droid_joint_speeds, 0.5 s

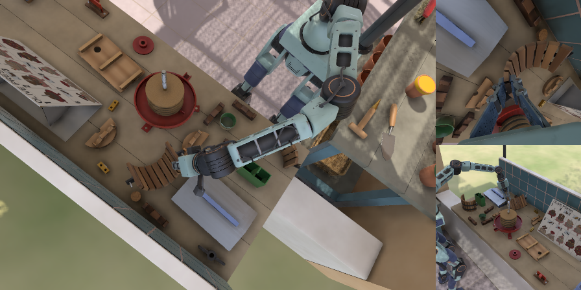R joints -32 79 -68 61 52 63 102, 712 -44 118, 13 -35 -93, 85 -45 29, 13. Torso joints 392. Base. Camera 840 61 1019, -29 -6 -96, -67 73 16

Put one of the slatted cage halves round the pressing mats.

[0.27, -0.17, 0.16, 0.00, 0.34, 0.01, -0.05, 1.00, -0.003, 0.000, 0.000, 0.000]
